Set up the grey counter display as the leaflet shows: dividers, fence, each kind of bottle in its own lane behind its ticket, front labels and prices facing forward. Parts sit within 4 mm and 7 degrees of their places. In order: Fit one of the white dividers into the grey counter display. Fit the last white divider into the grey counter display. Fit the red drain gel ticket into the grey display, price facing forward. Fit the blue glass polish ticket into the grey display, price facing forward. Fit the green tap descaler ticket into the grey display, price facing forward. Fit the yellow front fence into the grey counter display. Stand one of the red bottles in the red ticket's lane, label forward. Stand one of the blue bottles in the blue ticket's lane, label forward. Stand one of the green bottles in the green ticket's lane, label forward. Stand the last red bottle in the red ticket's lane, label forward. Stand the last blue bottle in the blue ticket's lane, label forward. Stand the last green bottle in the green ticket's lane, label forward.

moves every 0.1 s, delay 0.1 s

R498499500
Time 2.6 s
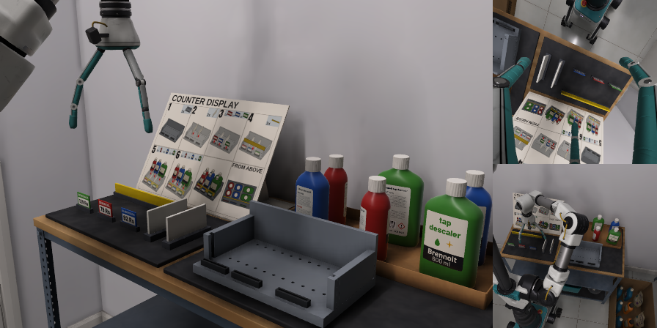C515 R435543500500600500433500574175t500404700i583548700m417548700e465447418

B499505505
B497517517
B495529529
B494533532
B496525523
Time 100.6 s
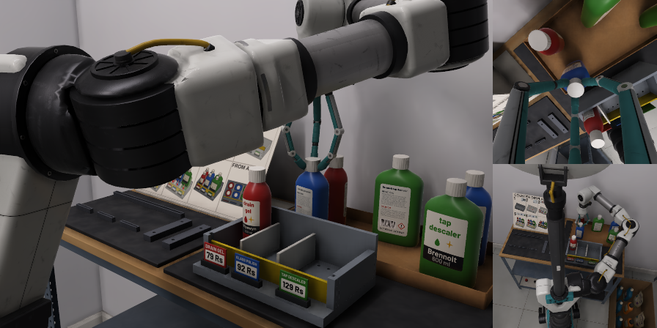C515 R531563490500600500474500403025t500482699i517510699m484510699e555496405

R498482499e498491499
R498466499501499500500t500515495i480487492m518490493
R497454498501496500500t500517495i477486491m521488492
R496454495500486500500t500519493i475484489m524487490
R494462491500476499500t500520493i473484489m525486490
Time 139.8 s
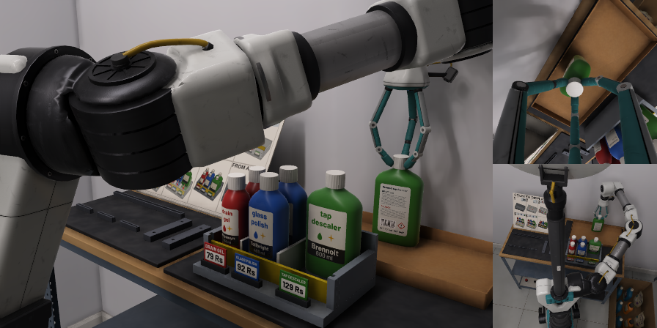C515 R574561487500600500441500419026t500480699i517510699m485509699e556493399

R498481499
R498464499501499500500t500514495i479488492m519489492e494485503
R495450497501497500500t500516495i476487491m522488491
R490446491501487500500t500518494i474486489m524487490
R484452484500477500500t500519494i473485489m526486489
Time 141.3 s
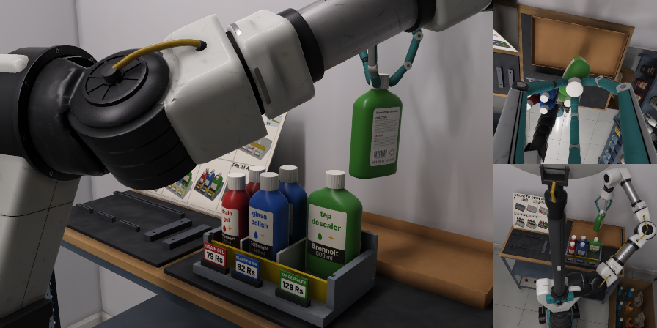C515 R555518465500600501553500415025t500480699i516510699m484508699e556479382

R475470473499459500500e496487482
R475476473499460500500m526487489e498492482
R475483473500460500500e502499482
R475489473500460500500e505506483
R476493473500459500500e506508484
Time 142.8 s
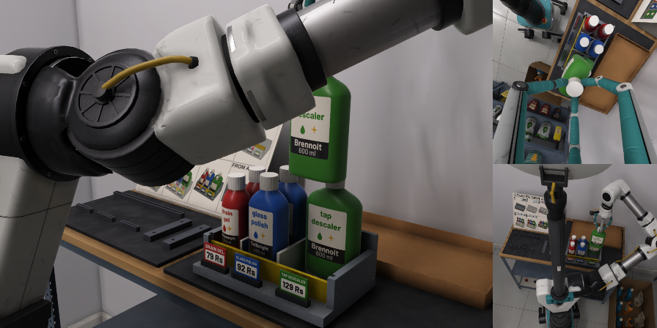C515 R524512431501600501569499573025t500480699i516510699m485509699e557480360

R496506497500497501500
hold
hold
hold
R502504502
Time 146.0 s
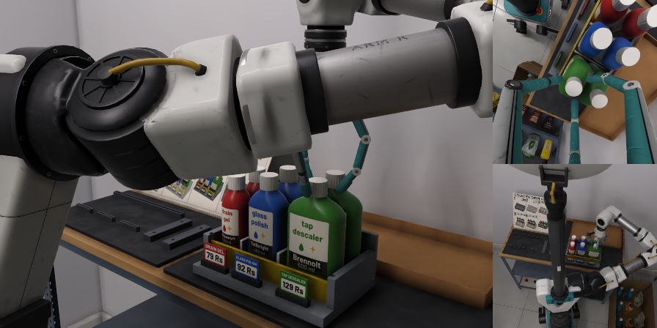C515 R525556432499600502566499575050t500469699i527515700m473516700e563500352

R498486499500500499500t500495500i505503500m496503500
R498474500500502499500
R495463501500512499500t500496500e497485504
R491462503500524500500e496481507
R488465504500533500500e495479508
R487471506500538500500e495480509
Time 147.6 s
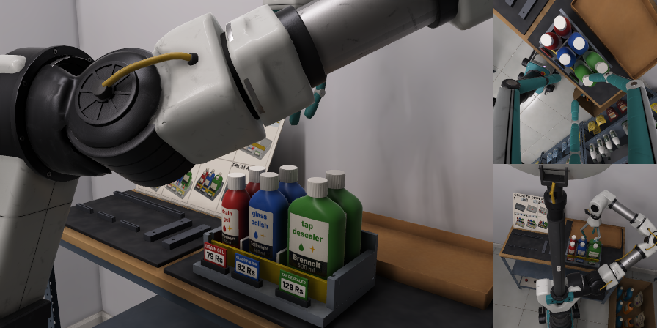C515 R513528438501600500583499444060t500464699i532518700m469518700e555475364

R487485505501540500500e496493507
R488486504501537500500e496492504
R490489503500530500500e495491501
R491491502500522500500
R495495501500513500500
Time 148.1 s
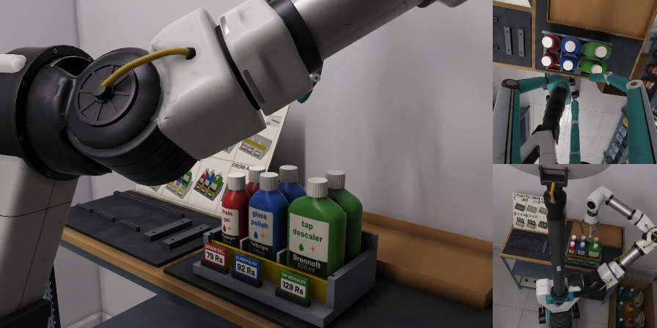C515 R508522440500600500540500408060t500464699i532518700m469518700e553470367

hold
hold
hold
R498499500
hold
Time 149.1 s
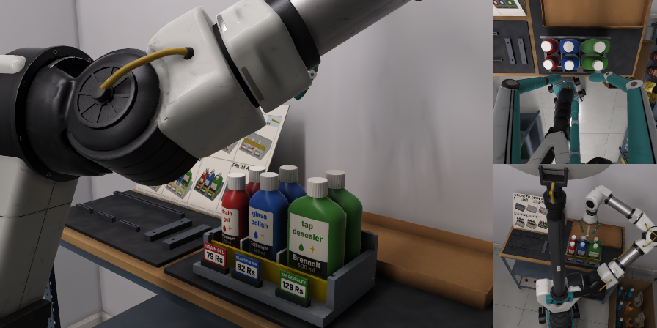C515 R508521441500600500533500406060t500464699i532518700m469518700e552470367

done
